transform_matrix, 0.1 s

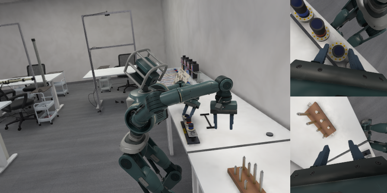R 499 -315 268, 1 1 -100, -100 3 -1, 55. L 269 165 96, -37 -49 -79, -81 59 1, 54. Base. Camera 460 -1242 747, -32 89 -32, 95 30 -11
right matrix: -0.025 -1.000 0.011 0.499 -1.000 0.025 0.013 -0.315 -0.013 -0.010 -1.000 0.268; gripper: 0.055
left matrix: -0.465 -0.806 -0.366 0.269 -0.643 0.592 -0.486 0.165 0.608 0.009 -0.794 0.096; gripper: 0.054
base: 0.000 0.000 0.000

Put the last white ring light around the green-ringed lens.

left matrix: -0.465 -0.806 -0.365 0.269 -0.644 0.591 -0.485 0.165 0.607 0.009 -0.794 0.083; gripper: 0.044
